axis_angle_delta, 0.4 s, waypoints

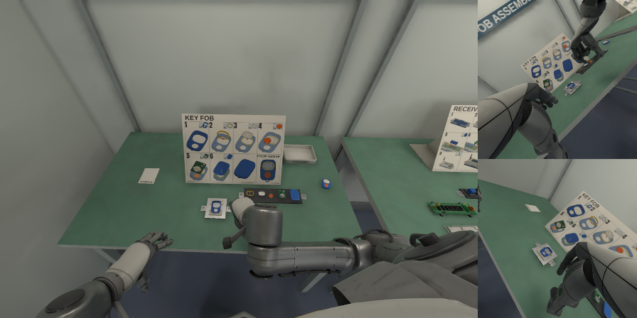R 407 -137 911, 0 0 -100, 100 0 0, 15, tips 16 29 122, 18 73 123, 7 47 80, -11 43 71. L 375 117 923, 17 -12 -98, -80 56 -21, 104, tips 9 10 133, 25 -112 135, 6 -113 135, -11 -113 131. Base. Camera 129 -28 1522, 65 -25 -72, -36 -93 0

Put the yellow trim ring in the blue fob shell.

right position: -0.2 -0.1 0.1; rotation: 0.40 -0.91 -0.04 0.1; gripper: 1.5; thumb: 0.0 0.0 0.0; index: 0.0 -0.1 0.0; middle: 0.0 0.0 0.0; ring: 0.0 0.0 -0.1
left position: -0.2 -0.1 0.1; rotation: 0.35 -0.94 -0.04 0.1; thumb: 0.0 0.0 0.0; index: 0.0 0.0 0.0; middle: 0.0 0.0 0.0
base: 1.0 0.5 -1.3
